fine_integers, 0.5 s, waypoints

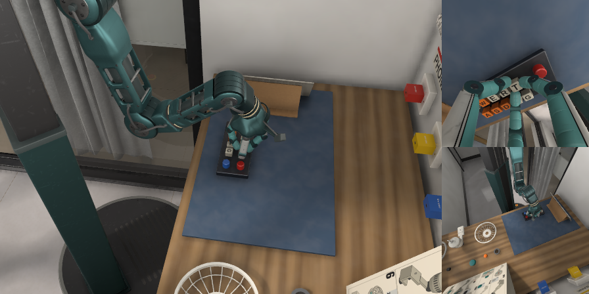R 328 -217 48, -9 8 -99, -97 20 10, 17, tips 0 -17 152, 13 8 152, -16 9 152. Base. Camera -122 -846 932, 34 57 -75, 85 -53 -1
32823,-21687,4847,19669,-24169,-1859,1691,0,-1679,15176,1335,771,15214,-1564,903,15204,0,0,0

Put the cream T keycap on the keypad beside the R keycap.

32819,-21688,4845,19661,-24161,-1853,2028,0,-1901,15200,1443,826,15221,-1682,963,15212,5,0,2
